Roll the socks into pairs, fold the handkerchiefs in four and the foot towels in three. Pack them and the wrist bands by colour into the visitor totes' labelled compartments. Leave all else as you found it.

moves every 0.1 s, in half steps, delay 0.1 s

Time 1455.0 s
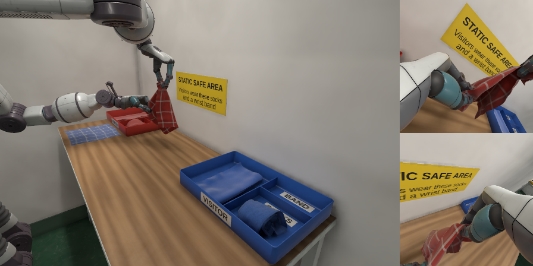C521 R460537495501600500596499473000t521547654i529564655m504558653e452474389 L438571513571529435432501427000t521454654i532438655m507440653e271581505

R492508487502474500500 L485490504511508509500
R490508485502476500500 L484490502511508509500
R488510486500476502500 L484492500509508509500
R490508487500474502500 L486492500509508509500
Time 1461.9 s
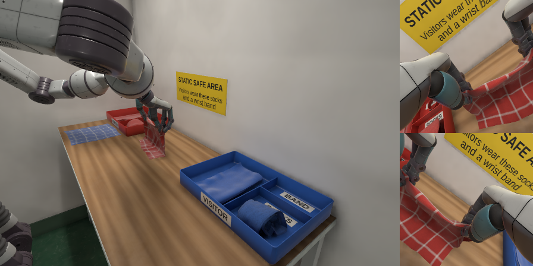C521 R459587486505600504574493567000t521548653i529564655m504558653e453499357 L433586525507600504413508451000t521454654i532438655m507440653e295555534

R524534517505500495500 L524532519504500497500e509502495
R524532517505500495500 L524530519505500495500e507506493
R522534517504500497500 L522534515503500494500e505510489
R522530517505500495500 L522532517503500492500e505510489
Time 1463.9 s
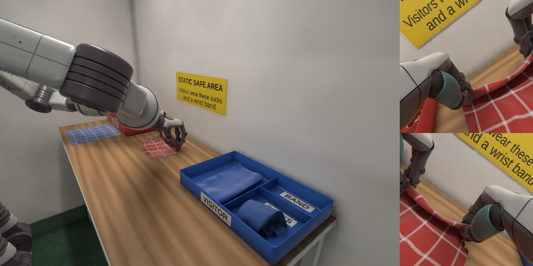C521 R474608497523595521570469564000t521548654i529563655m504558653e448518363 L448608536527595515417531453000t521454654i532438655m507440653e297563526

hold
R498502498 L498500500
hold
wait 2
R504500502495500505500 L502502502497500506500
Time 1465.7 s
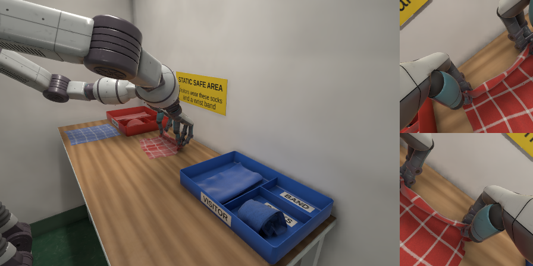C521 R478609500489599491574514566000t522548653i530563655m504558653e450503384 L450609537488599493414487450000t521454654i532438655m507440653e318550529

R500498500
hold
R504500502t503525489i498483492m502497497 L502500502500500502500t504472489i497516493m499502498
R504500502t501502497i499505499m500514501 L506498503t502496497i499494500m499486502
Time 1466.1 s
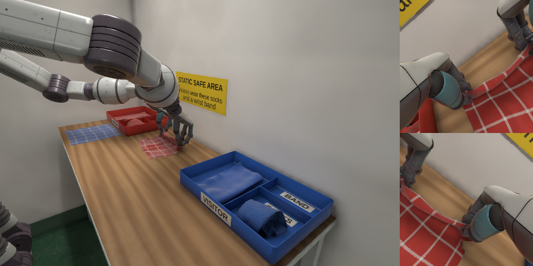C521 R478609500489599491574514566000t522548653i531563655m504558653e450503384 L450609537489599493414487450000t521454654i532438655m507440653e318550529

R505498505t499476501i500528501m500534503 L507496505t500522500i499470502m499473502
R507498505t499469501i500532500m500536502 L507498505t501529501i499467500m500469502
R507498505t499471501i498525499m502525500 L507498505t500529501i498473499m500480500
R507498505t500487499i498512499m501510499 L507498505t500513499m500487500
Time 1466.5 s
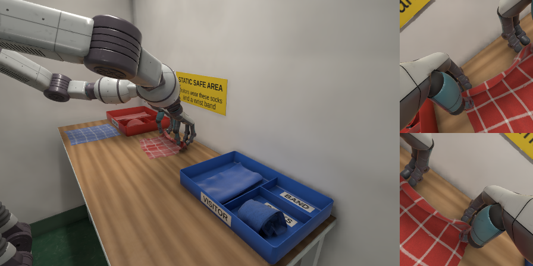C521 R479608501489599491574514566046t521525654i532591656m505592655e450503385 L451609538488599493414486450044t521474654i531409656m506411655e320549529

R507496507 L507496507
R507498507 L507498505m500496500
R507498505 L507498505
R508498503 L507498505
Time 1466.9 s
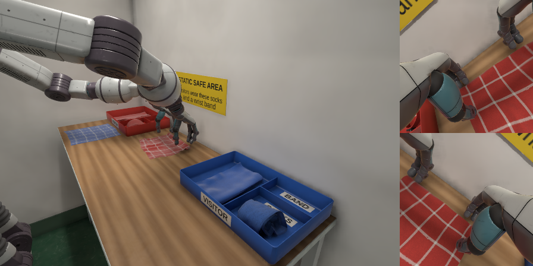C521 R481608502489599491574514566060t521518653i530598655m506598654e450503386 L452608539488599493414486450060t521482653i530402655m506402655e321549528

R507498505 L507496507
R507498505500498498500 L507498505
R507498505 L507500505
R507498505e501494508 L507500505
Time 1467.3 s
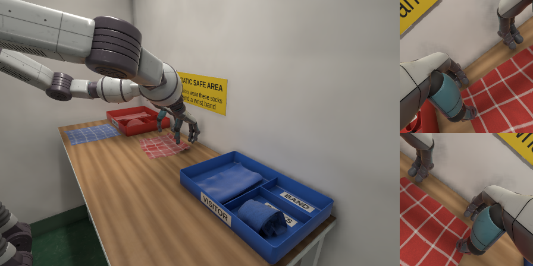C521 R482607503490599491573514567060t521518653i530598655m506598654e449503387 L454608541488599493414486450060t521482653i530402655m506402655e323548528

L505498505
L502498502
hold
R502498500
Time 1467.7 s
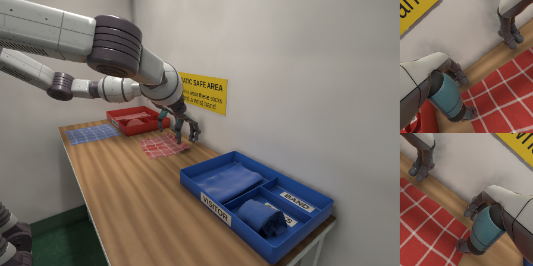C521 R483607504490599491573514567060t521518653i530598655m506598654e450502388 L455607541488599493414486450060t521482653i530402655m506402655e324548528

hold
hold
hold
R498502500 L500502500
hold
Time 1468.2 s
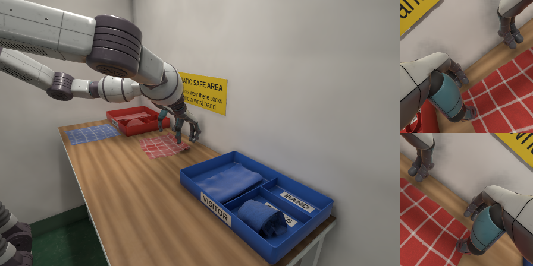C521 R483607504490599491573514567060t521518653i530598655m506598654e450502388 L455607541488599493414486450060t521482653i530402655m506402655e324548528

R500502500
hold
hold
R498490500502500498500 L500492500
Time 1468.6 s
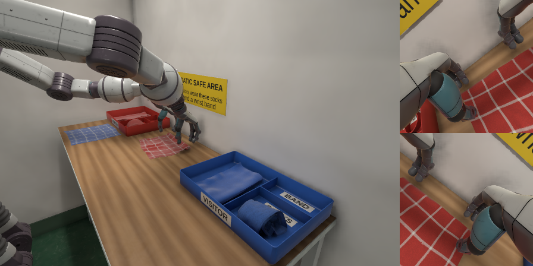C521 R483607504490599491573513567060t521518653i530598655m506598654e450502388 L455607541488599493414486450060t521482653i530402655m506402655e324548528

R498478500 L500484500500500498500
R496468498504502497500 L500474500503500494500
R493468495505502495500 L498472500503500494500
R487474488505502495500 L494474497503500494500
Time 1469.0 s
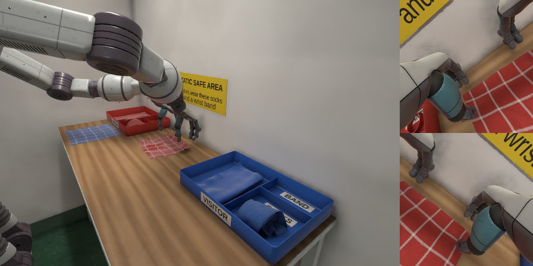C521 R483603504493599493574510566060t521518653i530598655m506598654e451500384 L455604541490599494414489450060t521482653i530402655m506402655e322547529

R482478484504504497500e510484471 L491476495503502494500
R477486477504506497500e508488469 L483482490503502494500
R469494474502508496500e506496468 L477488487503504494500
R467498472502508496500e504502468 L473494487502504496500
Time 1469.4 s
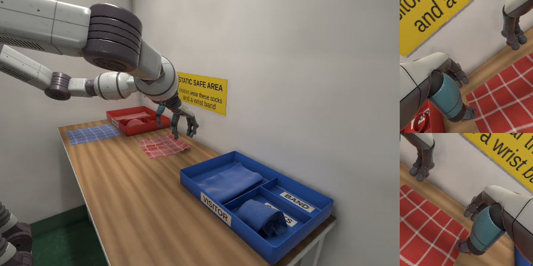C521 R479599500496600497576505564060t521518653i530598655m506598654e452498378 L453599540494600497413493451060t521482653i530402655m506402655e316549532

R465500470502508498500e504504470 L470498484502504496500
R467500470502508498500e502502470 L468500484502504496500
R467500470502508498500 L468500482500504496500
R469500474500506498500 L470500484500504498500
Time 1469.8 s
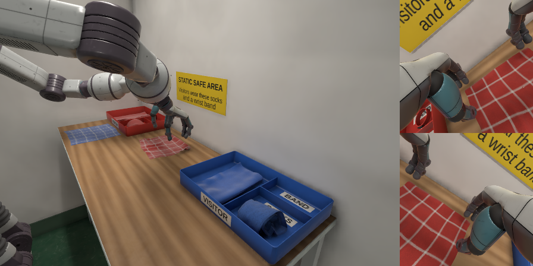C521 R472598494498600499580502560060t521518653i530598655m506598654e453498371 L446598537498600499411497454060t521482653i530402655m506402655e308551533

R473502477500506498500 L473504487500504498500
R478502483 L481500490e477500509
R486500486500504500500 L487500494500502498500
R493500493 L493500495
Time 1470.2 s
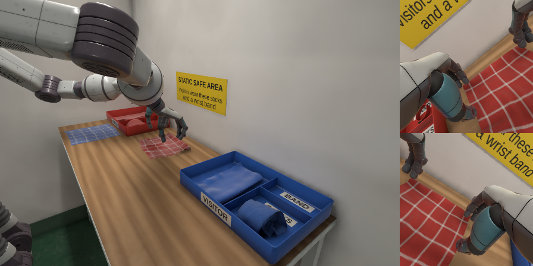C521 R467598490500600500583500556060t521518653i530598655m506598654e453500367 L441598534499600500410499455060t521482653i530402655m506402655e303551535

hold
hold
hold
hold
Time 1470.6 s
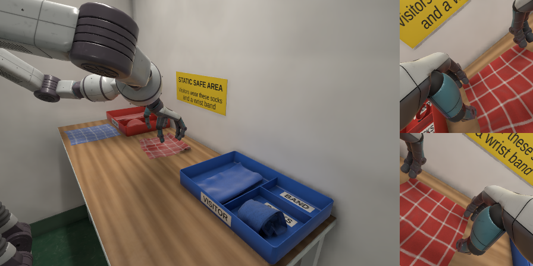C521 R466599489499600500583501556060t521518653i530598655m506598654e453500367 L441599534500600500410500456060t521482653i530402655m506402655e303551535

hold
hold
R500498498 L500498502
hold
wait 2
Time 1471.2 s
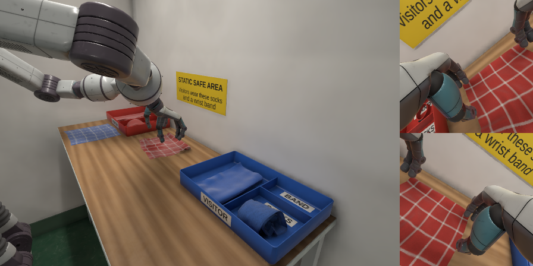C521 R466598489499600500583501556060t521518653i530598655m506598654e453500367 L441598534500600500410500456060t521482653i530402655m506402655e303551535

R500510502 L500510498
R498518504500502498500 L500518498
R498528504e497514512 L498530498502498500500
R498532504e497516512 L500532500
R498536504500502498500e495518511 L498536498
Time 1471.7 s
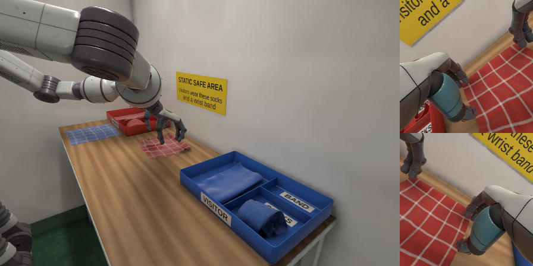C521 R466602490500600500583500555060t521518653i530598655m506598654e452502369 L441603534500600500411500455060t521482653i530402655m506402655e302553533

R498538504e495522511 L498538498500498498500
R497534506e495522511 L498536498
R498536502e493522509 L498536498500498500500
R498528500e495516505 L500528500
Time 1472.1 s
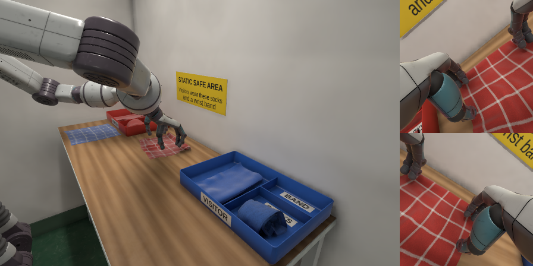C521 R465610490501600500584500554060t521518653i530598655m506598654e451507371 L440610533500600500411500454060t521482653i530402655m506402655e302556531

R500518500e496510503 L502518500
Re498506502
R500504500
L498500502
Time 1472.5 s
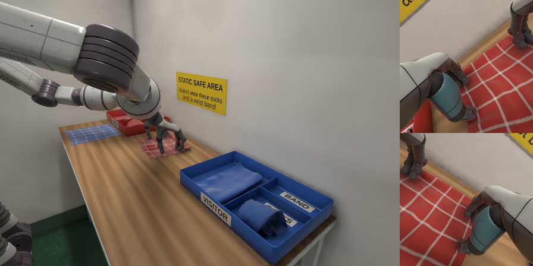C521 R465613490501600500584499554060t521518653i530598655m506598654e450508372 L441614533500600500411500454060t521482653i530402655m506402655e302557530

hold
hold
hold
hold
R500502500 L500502500
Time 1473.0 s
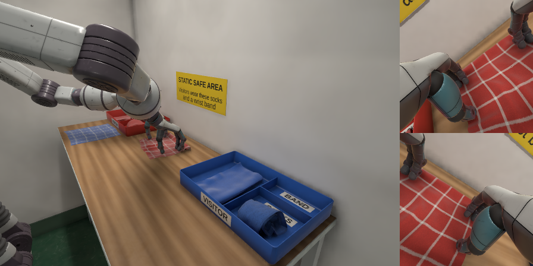C521 R465614490501600500584499554060t521518653i530598655m506598654e450508372 L440614534500600500411500454060t521482653i530402655m506402655e302557530

R500506500 L500506500
R500508500 L500508500
R500506500 L500508500
R500506500 L502508500
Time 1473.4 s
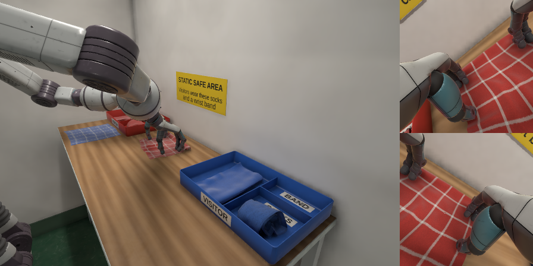C521 R465614490501600500584499554060t521518653i530598655m506598654e450509372 L440615534500600500411500454060t521482653i530402655m506402654e302557530

R500508500500502500500 L500510500
L500510500500500500500
R500506500
Rt500500501 L500508500
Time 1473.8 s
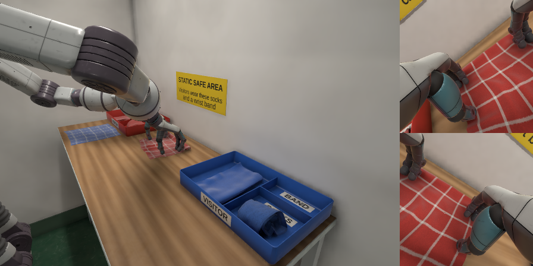C521 R465614490501600500584499554060t521518653i530598655m506598654e450509372 L440615534501600501411501454060t521482653i530402655m506402654e302557530

hold
Lt500500501
Rm501500500
Rt501500500
